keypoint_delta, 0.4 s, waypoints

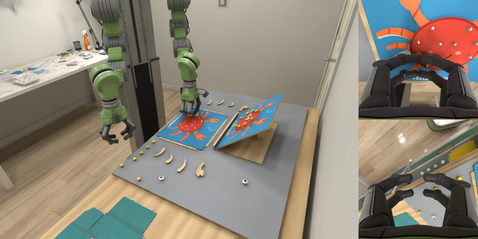R -263 507 693, 0 100 0, 87 0 49, 19, tips 18 -17 130, 18 17 130, -18 17 131, -18 -18 131. L 24 549 924, 0 100 0, -52 0 -86, 0, tips 18 9 129, 18 -7 129, -18 -7 129, -18 7 130. Base. Camera 580, -3 53 85, 100 6 0

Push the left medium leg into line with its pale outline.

R499499501501501500501501500t500500500i500500500m500500500r500500500 L501490504497499481510499517t500509502i500490501m500490501r500511501 B500500500
